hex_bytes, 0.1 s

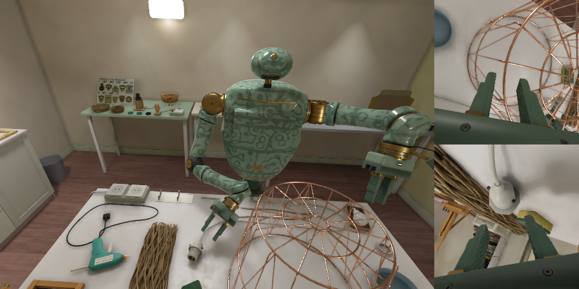R -5 709 520, -59 54 -60, 78 55 -28, 48. L 449 397 411, -20 92 -35, -96 -25 -13, 30. Base. Camera 794, 2 51 86, 100 -3 0

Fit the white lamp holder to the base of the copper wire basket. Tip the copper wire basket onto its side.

800800800800800800904800800800800800800BB3800800800
